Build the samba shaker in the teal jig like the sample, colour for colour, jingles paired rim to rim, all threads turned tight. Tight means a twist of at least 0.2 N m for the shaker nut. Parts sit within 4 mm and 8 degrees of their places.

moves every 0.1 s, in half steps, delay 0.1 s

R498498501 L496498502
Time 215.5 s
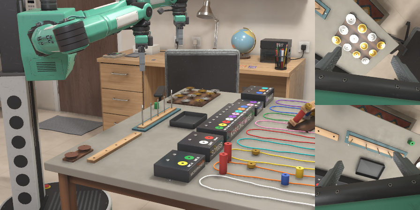C516 R485585683500600500495500600110e430543608 L527574781500600500496500600110e472533856

B501497500
B505490501
R498498501 B510481503
L503500496 B515471504
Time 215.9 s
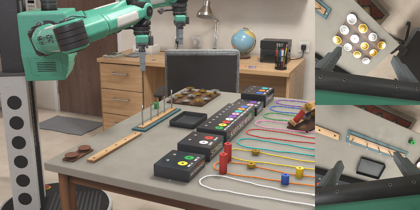C516 R486585681500600500495500600110e431543607 L528574779500600500496500600110e473533854

B519463505
B525454507
B530447510
B532442510
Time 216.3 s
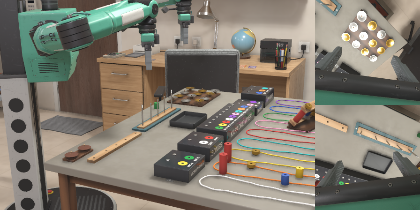C516 R494582669501600499494501600110e440543593 L534572768501600499494501600110e480533839

B530441507
B529442507
B527443508
B526445507
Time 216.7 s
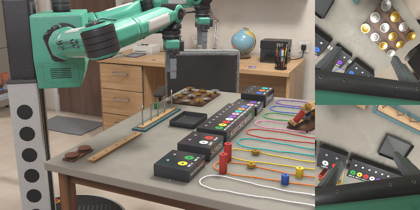C516 R516584642500600500491500600110e465543564 L553573742500600500491500600110e497533810

B525448506
B525451503
B523457504
B519466506
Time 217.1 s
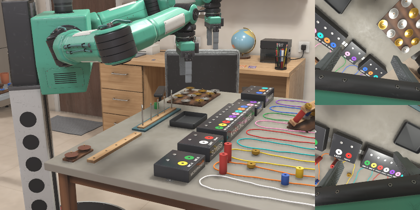C516 R527585624500600501489500599110e479543551 L563573724501600501490499599110e505534796

B513476505
B508485505
B505493504
hold
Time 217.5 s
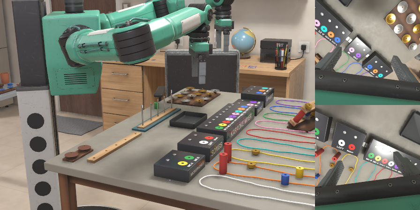C516 R535584620500600499488501599110e488543541 L570574721500600499488501599110e511534787

hold
hold
hold
hold
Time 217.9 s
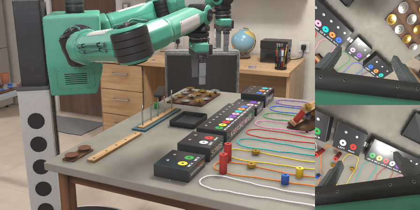C516 R535584618500600500488500599110e487544539 L570574719500600500488500599110e511534786

R503504497 L482524514500498500460
L460548529500496500460
L445564544500494500460
L439568546501494502471
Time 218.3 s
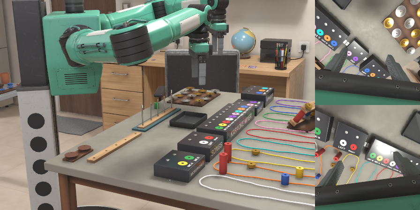C516 R534584618500600500488500599110e486544539 L562582725501600500486500599069e507538796

L437570547501494502500
L437572547501494502500e444526585
L437572547500494500500e439522583
L435570548499492503500
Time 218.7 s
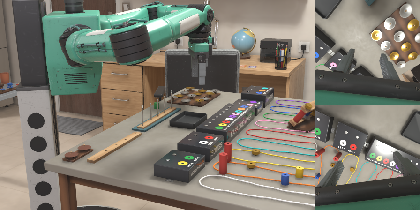C516 R534584618500600500488500599110e486544539 L549595735501600500482500598056e501543808

R502504499 L435570548499492503500
L438572549501494502500
L437570547500494500500
L437570547500494500500
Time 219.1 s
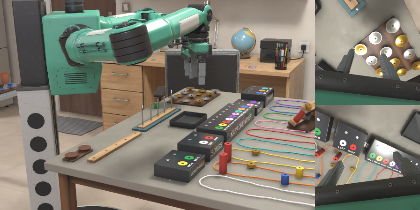C516 R534584618500600500488500599110e486544539 L535610746500600500477500597056e490550821

L437570547501494502500e420522563
L439568546501494502500e421518556
L450556537501494502500
L465542525
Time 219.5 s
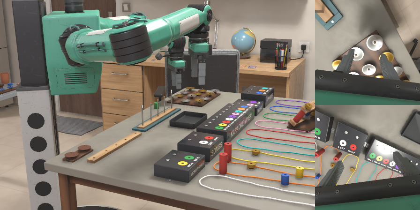C516 R534585618500600500488500599110e486544539 L521624756500600500472500596056e477556832

L484522513
hold
hold
hold
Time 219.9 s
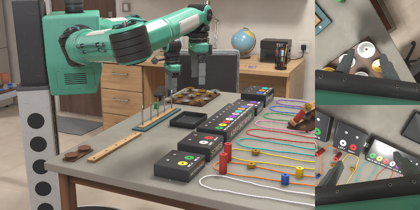C516 R534584618500600500488500599110e486544539 L517628759500600500471500596056e472559835

hold
hold
L506504498
hold
hold
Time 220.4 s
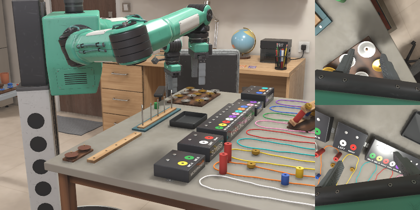C516 R534584618500600500488500599110e486544539 L518628759500600500471500596056e472559835

hold
L503520497
L503536497
L506540498
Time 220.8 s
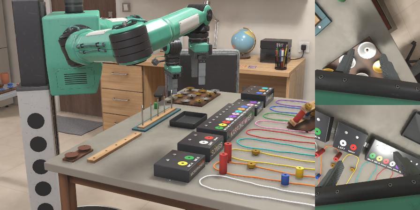C516 R534584618500600500488500599110e486544539 L518631759499600500471500596056e473559835

L506532498
L504522498
L504512498
hold
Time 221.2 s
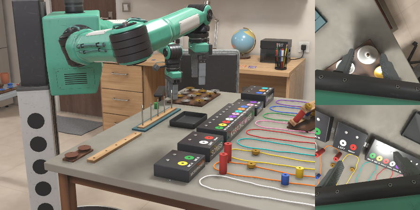C516 R534584618500600500488500599110e486544539 L518636759500600500471500596056e473562834

L501504497
L502504499500498500479
L502504499
L502504499500500500500
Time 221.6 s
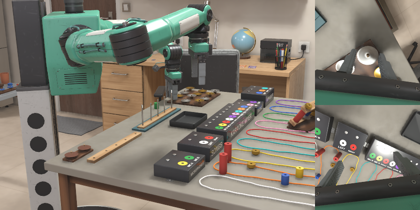C516 R534584618500600500488500599110e486544539 L518637759500600500470500596045e473563834

hold
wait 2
L501470497
L501438493e481462512
L498428468500496500500e497458503
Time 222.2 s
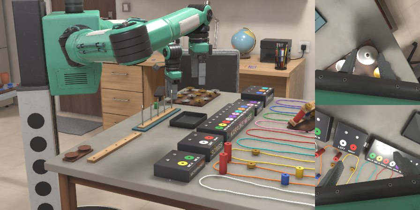C516 R534585618500600500488500599110e486544539 L518634759500600500471500596045e473562834

L490436439500494500500e517472489
L488448418500492500500e537478474
L486458408501490502500e548480465
L485462405501490502500e554478457
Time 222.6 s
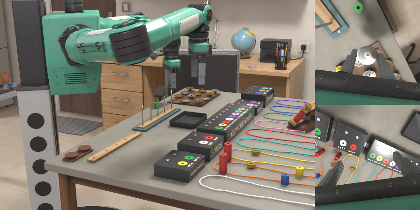C516 R534584618500600500488500599110e486543539 L516620747500600500467500594045e480555829

L484464403500490500500e554476452
L482464404500490500500e554470446
L482468404500490500500
L483490405500490500500
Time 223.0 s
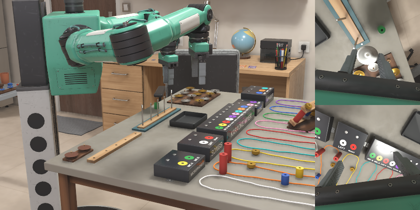C516 R534584618500600500488500599110e486544539 L511611727500600501459499591045e496550815

L485512409498492501500
L490530433
L496538458
L499528481
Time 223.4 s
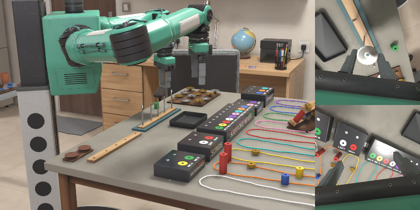C516 R534585618500600500488500599110e486544539 L507612709500600500454499589045e508551799

hold
hold
hold
L503512497
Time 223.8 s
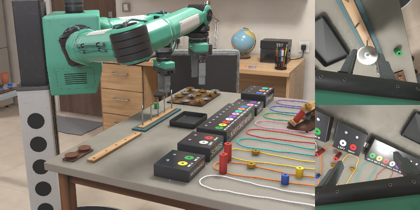C516 R534584618500600500488500599110e486544539 L507615706500600500454500589045e509553797

L503520497
L503520497
L502516499
L502516499
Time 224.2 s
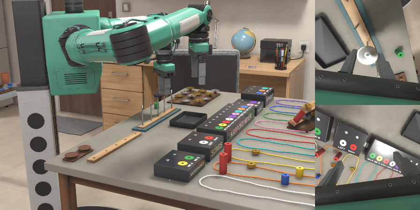C516 R534585618500600500488500599110e486544539 L507618706500600500455500589045e509555796

L504520498
L503528497
L501540497
L502552499e493518514
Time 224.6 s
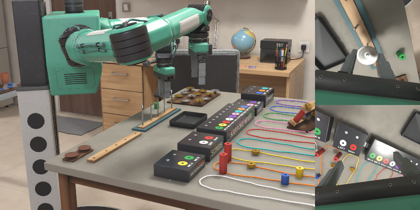C516 R534584618500600500488500599110e486544539 L507622706500600500455500589045e509557796

L502562499e493524509
L504562498e493526509
L504554498
L502534499
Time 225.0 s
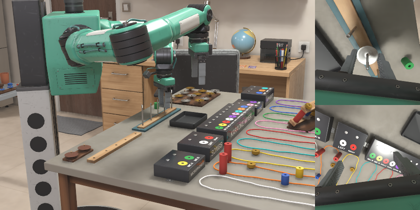C516 R534584618500600500488500599110e486544539 L507634706500600500455500589045e509564796

L502516499500500500510
L503506497500500500508
hold
hold
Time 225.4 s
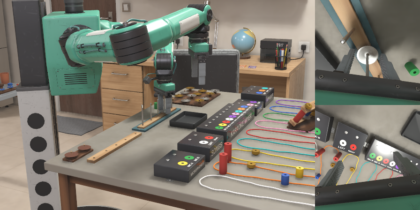C516 R534584618500600500488500599110e486544539 L507638706500600500455500589054e509566795

hold
hold
L507472508500500500503
L515444522500502500500
L532446552500506500500
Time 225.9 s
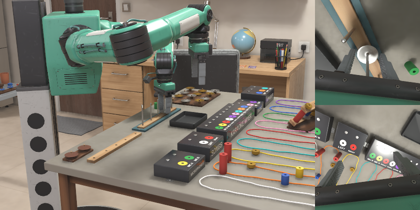C516 R534585618500600500488500599110e486544539 L508635707500600500455500589054e509565796

L547464578500510500500
L554472590500512500500e437462588
L555474592500514500500
L557476591502512499500
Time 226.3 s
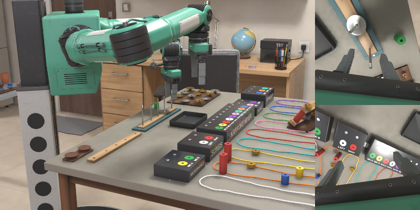C516 R534584618500600500488500599110e486544539 L516625722500600499461501592056e500557810

L556482590503512501500
L554506586500510500500
L550534579500506500500
L537550558502504499500e462510533
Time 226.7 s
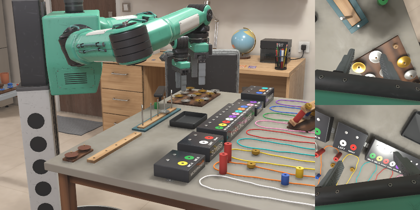C516 R534585618500600500488500599110e486544539 L528622742500600499469501595056e489555822

L522550534
L510532513
hold
L502502499
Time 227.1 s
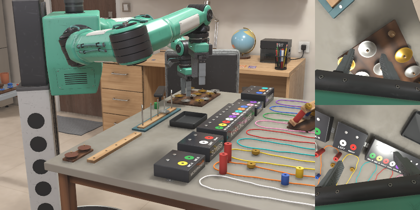C516 R534585618500600500488500599110e486544539 L533631751500600500471500596056e486558825

hold
L504506498
L503518497
L501530497
L502534499
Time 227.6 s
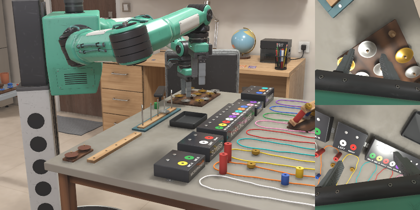C516 R534584618500600500488500599110e486544539 L533632751501600500471500596056e486559825

L502530499
L501520497
L501512497
L504506498
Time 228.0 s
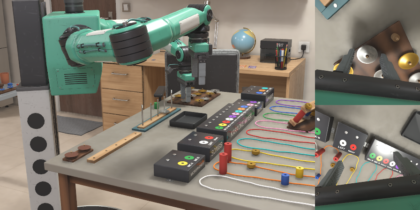C516 R534584618500600500488500599110e486544539 L533638751501600500471500596056e486562825

hold
hold
L502502499500500500479
L502504499
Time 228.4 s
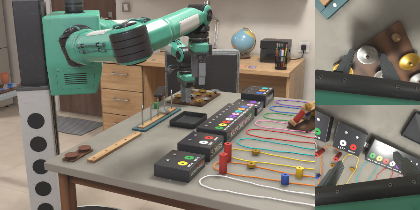C516 R534584618500600500488500599110e486544539 L533638751501600500471500596056e486562824

hold
hold
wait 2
L503472497
L500440494e483462516
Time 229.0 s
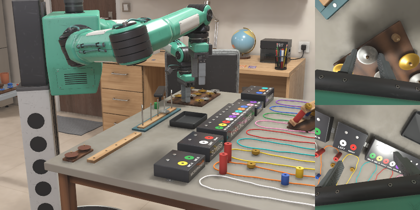C516 R534585618500600500488500599110e486544539 L533638751501600500471500596045e486562825

L489430474501496502500
L475436450501494502500
L465448430500492500500
L459458422500490500500
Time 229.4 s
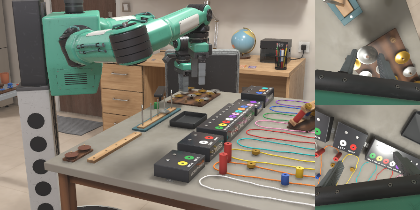C516 R534584618500600500488500599110e486544539 L529622743501600500468500595045e488555823

L458464418501490502500
L457464416499490503500e530468466
L455464417498490501500e530466462
L455468417500490500500
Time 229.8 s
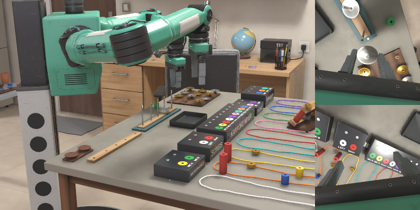C516 R534585618500600500488500599110e486544539 L519614726500600500460500592045e497551814

L455488417500490500500
L459514422499492503500
L471532440
L483538464
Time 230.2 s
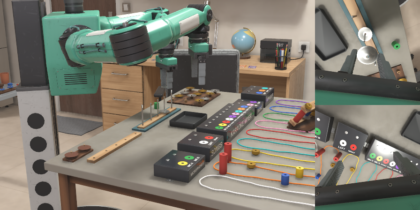C516 R534585618500600500488500599110e486544539 L509612709500600500455500589045e506549801

L493526483
hold
L502504499
hold
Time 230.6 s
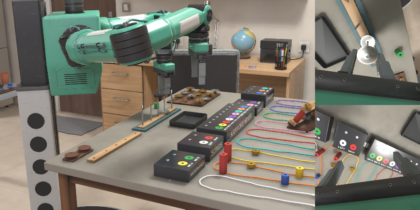C516 R534584618500600500488500599110e486544539 L507617706500600500455500589045e509552796

L504504498
L504510498
L502520499
L502520499
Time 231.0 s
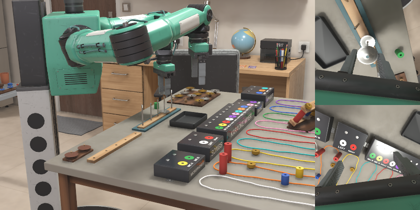C516 R534584618500600500488500599110e486544539 L507618706500600500455500589045e509552796

L501518497
L501516497
L504520498
L504536498
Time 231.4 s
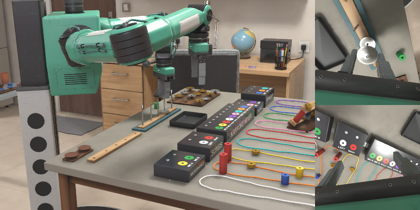C516 R534584618500600500488500599110e486544539 L507621706500600500455500589045e509555796

Re503492503 L502554499e495518509
L502566499
L503566497
L501546497
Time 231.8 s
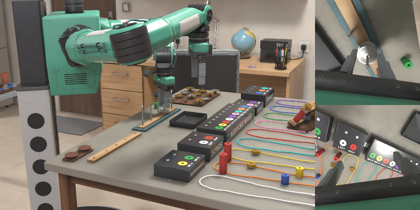C516 R534585618500600500488500599110e486544539 L507635706499600500455500589045e510562795

L502520499499500498510
L502508499500500500508
hold
hold
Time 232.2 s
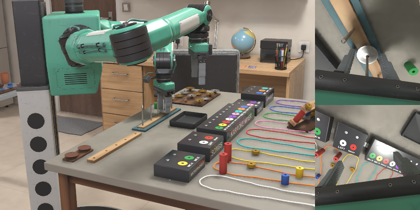C516 R534584618500600500488500599110e486544539 L507637706500600499455500589053e509564795

hold
hold
L504470498
L504434498
Re503492503 L504412498e492436518
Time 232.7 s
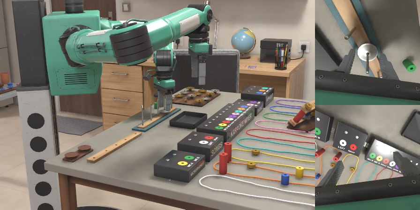C516 R534585618500600500488500599110e486544539 L507632706500600500455500589053e509562795

L507406501502500499503e489430520
L528422521e475442540
L550448542
L568484556
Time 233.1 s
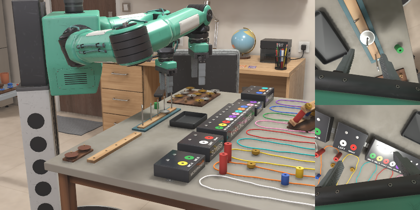C516 R534585618500600500488500599110e486544539 L511614709501600500455500589056e508550798

L577512566
L579524567
L579526567
L579526567e461504548
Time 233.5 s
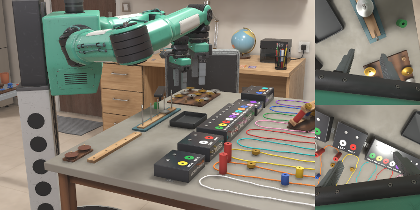C516 R534584618500600500488500599110e486544539 L527615724500600500455500589056e501551808

L577528566e465504542
L572540561e472514533
L566554555e475518529
L547558541e480520521
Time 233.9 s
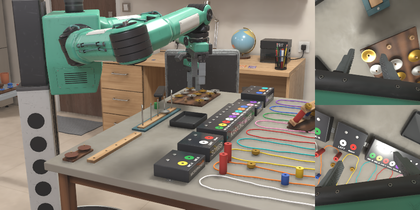C516 R534584618500600500488500599110e486543539 L543622738500600500455500589056e497554814

L531546524
L515528509
hold
L502504499
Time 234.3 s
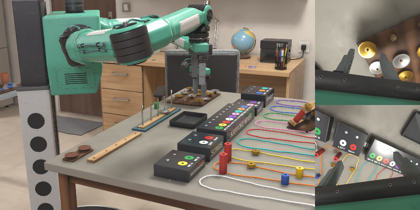C516 R534584618500600500488500599110e486544539 L548630743500600500455500589056e497558814

hold
L504506498
L503516497
L501526497
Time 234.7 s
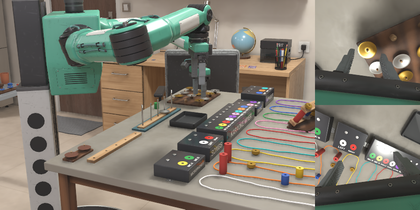C516 R534584618500600500488500599110e486544539 L548630743500600500455500589056e497559814

L502530499
L504526498
L504518498
L501512497
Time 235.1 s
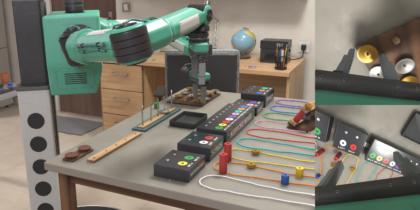C516 R534584618500600500488500599110e486544539 L548636743500600500455500589056e497561814

hold
hold
L504504498500500500479
hold
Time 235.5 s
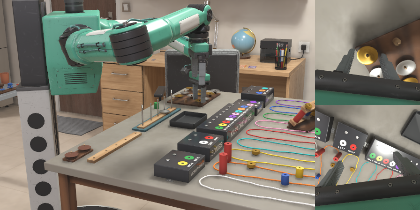C516 R534584618500600500488500599110e486544539 L548636743500600500455500589056e497562814

hold
hold
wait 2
L502468499
L498436494e483458522
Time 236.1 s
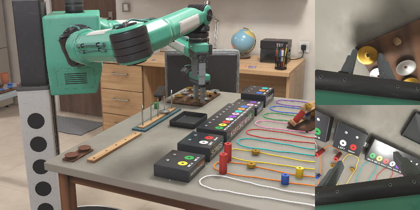C516 R534584618500600500488500599110e486544539 L548637743500600500455500589044e497562814

L482426477e488452513
L462434455
L447452438
L436472427
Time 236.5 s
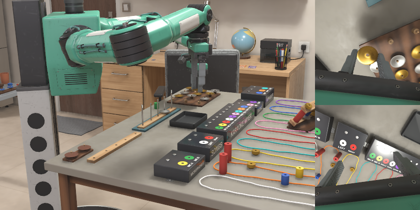C516 R534584618500600500488500599110e486544539 L543622738501600500455500589044e497554814

L432482422
L432482422e514478481
L430482423
L429482421
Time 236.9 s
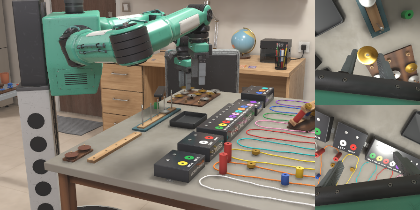C516 R534585618500600500488500599110e486544539 L528616722501600500455500589044e502551807

L431482420
L432484422
L432496422
L436508427
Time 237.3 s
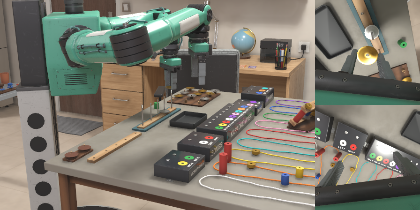C516 R534584618500600500488500599110e486544539 L512611705501600500455500589044e509549795

L451524444e521500455
L469534465498500501500e511506478
L486526482
hold
